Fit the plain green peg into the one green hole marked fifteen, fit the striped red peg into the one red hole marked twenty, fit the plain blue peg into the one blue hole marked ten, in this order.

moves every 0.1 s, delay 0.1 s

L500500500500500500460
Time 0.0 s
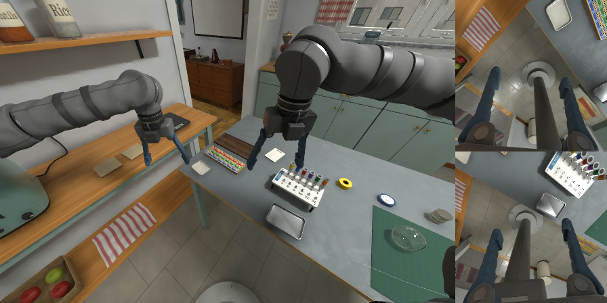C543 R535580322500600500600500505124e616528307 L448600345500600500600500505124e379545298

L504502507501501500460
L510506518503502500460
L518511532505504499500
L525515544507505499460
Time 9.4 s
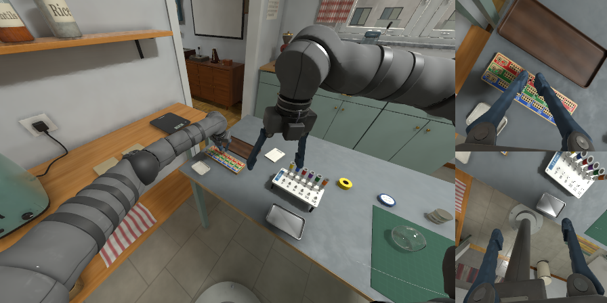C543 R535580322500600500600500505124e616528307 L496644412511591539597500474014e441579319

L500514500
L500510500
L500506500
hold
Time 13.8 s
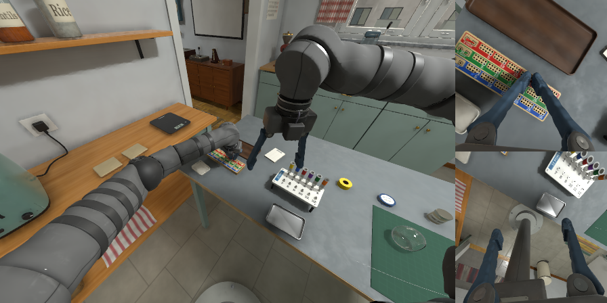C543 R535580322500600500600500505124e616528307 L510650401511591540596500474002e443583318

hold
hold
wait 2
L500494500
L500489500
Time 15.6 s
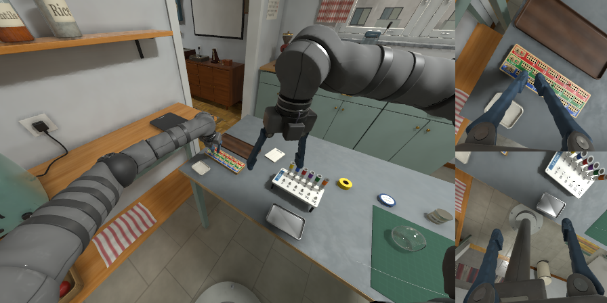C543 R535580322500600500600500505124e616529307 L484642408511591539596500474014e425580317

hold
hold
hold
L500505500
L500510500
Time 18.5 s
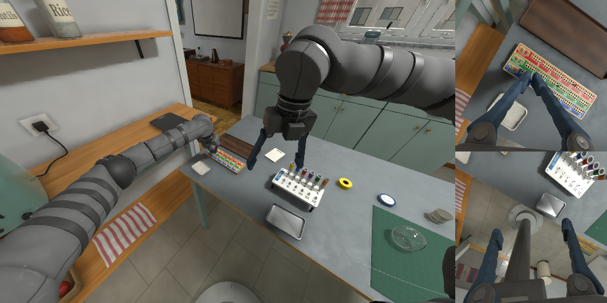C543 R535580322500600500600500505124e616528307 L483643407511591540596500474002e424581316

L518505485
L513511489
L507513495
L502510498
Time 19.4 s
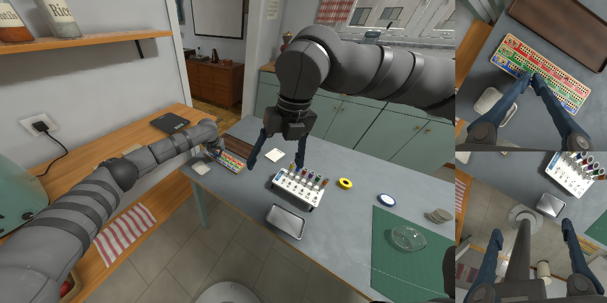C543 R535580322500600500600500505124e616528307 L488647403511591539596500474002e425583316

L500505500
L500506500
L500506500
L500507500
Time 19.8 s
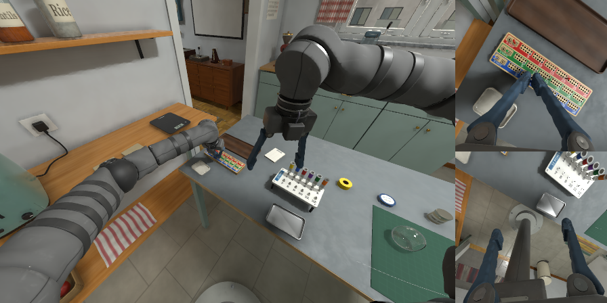C543 R535580322500600500600500505124e616528307 L488648403511591539596500474002e425584316

L500508500
L500508500
hold
hold
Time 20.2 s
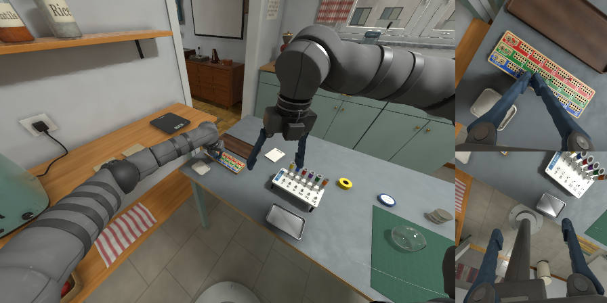C543 R535580322500600500600500505124e616528307 L489650403511591539596500474002e425585315

L500502500
L500502500500500500510
L500501500500500500508
hold
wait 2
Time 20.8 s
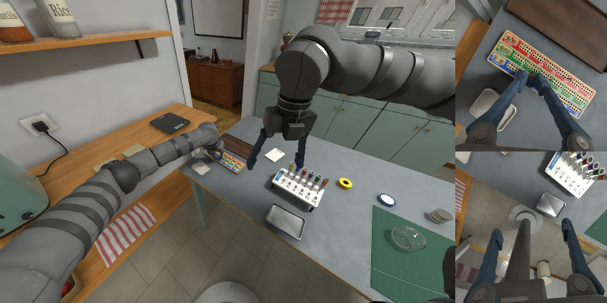C543 R535580322500600500600500505124e616528307 L489650403511591539596500474016e425585315

hold
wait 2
L500495500
L500490500e498491503
L500483500
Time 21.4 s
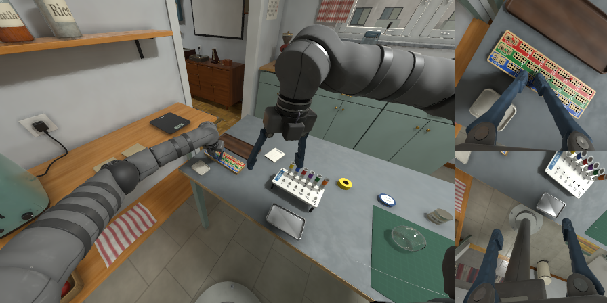C543 R535580322500600500600500505124e616528307 L489650403511591540596500474014e425585315

L500478499500500500531
L500472498
L501467495
L501461487
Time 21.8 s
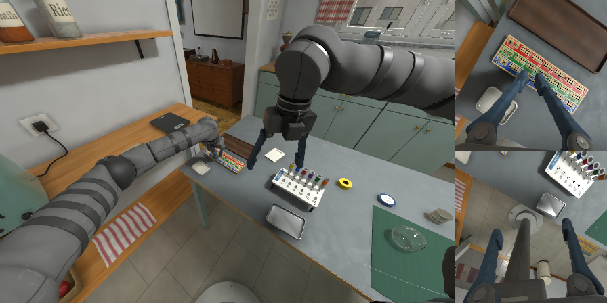C543 R535580322500600500600500505124e616528307 L489643402511591540597500474014e423581316

L501457478
L502463474
L502472477
L502486485
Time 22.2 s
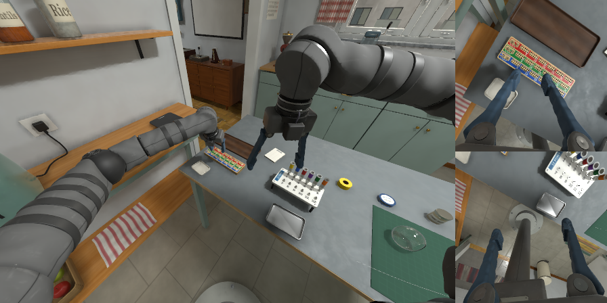C543 R535580322500600500600500505124e616529307 L489630397511591540597500474045e418575317

L500494493
hold
L500500499
L500500500499500500500
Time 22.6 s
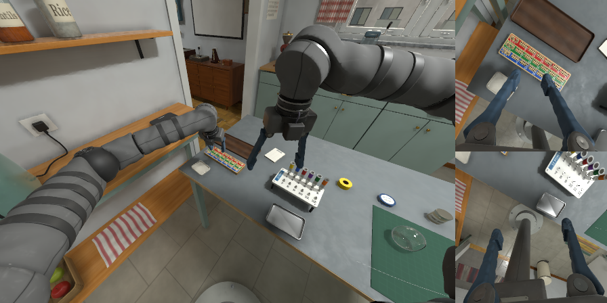C543 R535580322500600500600500505124e616529307 L489626393511591540597500474045e416574316

hold
hold
hold
hold
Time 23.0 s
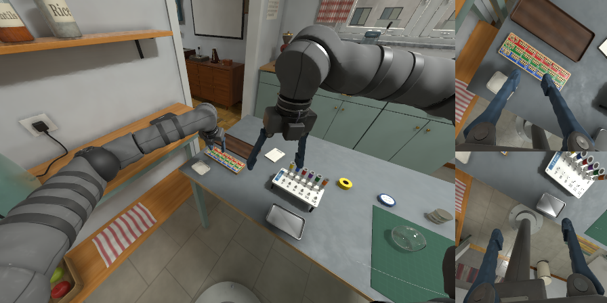C543 R535580322500600500600500505124e616528307 L489626393511591539597500474045e416573317

hold
hold
hold
hold
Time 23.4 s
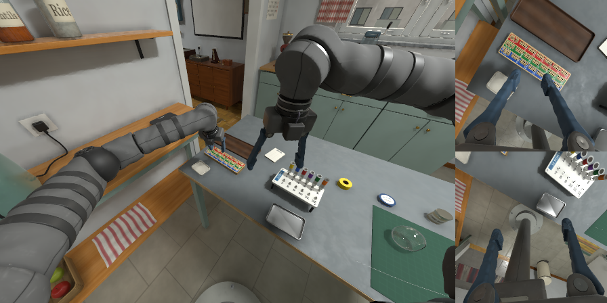C543 R535580322500600500600500505124e616528307 L489626393511591539597500474045e416573317

hold
hold
hold
hold
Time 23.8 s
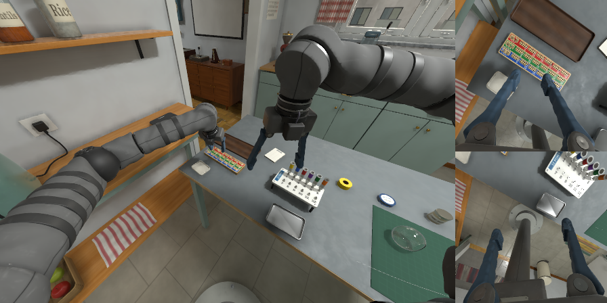C543 R535580322500600500600500505124e616528307 L489626393511591539597500474045e416573317

done
